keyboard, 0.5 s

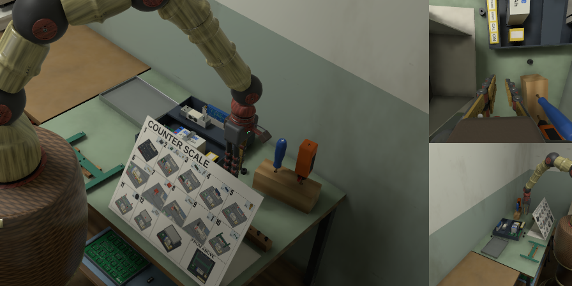R 154 1236 1309, -1 100 1, 61 0 79, 22. Base. Camera 1367, 5 66 75, 100 -8 0

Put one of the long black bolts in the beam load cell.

> d48 f35 s114 e1
